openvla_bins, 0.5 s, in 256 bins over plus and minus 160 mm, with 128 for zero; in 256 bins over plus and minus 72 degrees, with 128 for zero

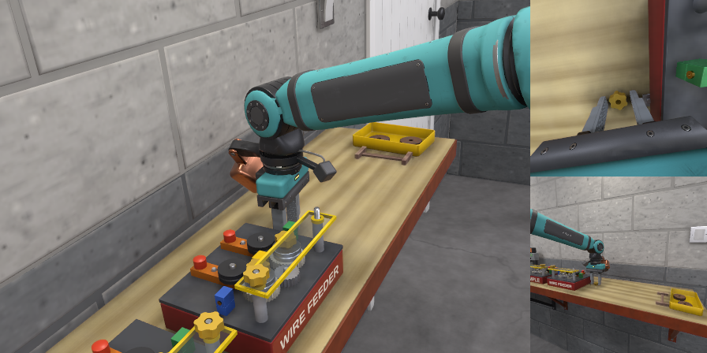R 40 94 865, 9 90 42, -44 41 -80, 40. Camera 1350, -9 -90 -42

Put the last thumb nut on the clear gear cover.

128 128 128 128 127 128 0
